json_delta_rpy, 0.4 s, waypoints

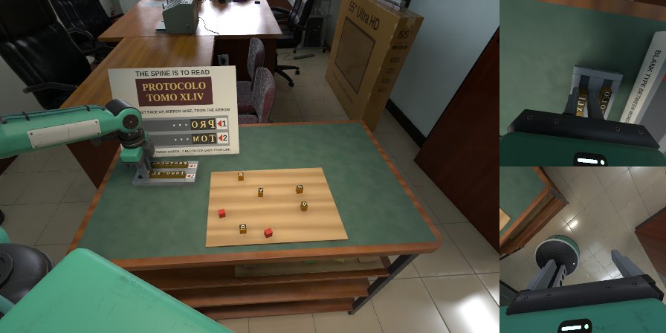R 404 -413 324, 0 0 -100, 0 -100 0, 110. L 473 560 42, -1 0 -100, 90 43 -1, 17. Base. Head 25 45. Camera 128 35 601, 64 30 -71, 42 -91 0

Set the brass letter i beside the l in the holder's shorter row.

{"right": {"position": {"x": -0.9, "y": 0.1, "z": 0.4}, "rotation": {"roll": 0.0, "pitch": -0.1, "yaw": 0.0}}, "left": {"position": {"x": 0.4, "y": -1.3, "z": -6.7}, "rotation": {"roll": -0.1, "pitch": -0.2, "yaw": -0.1}, "grip": 0.10}, "base": {"forward": -0.1, "left": -0.1, "turn_left": 0.0}, "head": {"pan": -0.5, "tilt": 0.1}}
